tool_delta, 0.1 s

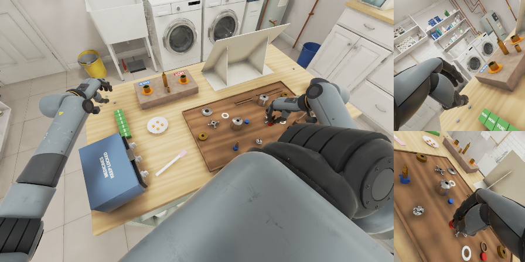R 329 546 419, 0 100 0, -74 0 67, 2, tips 17 36 123, 24 54 125, 6 55 125, -13 42 57. L -389 486 510, 4 88 46, -8 47 -88, 32, tips 17 -23 124, 26 -71 125, 6 -71 124, -15 -71 121. Base. Head -40 57. Camera 634, 0 83 55, 100 0 0

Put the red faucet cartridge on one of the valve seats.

R505551494499499519499t503520492i499488495m500490494r500501500 L500500500500500500501t500500500i500500500m500501500r500500500 B500500500
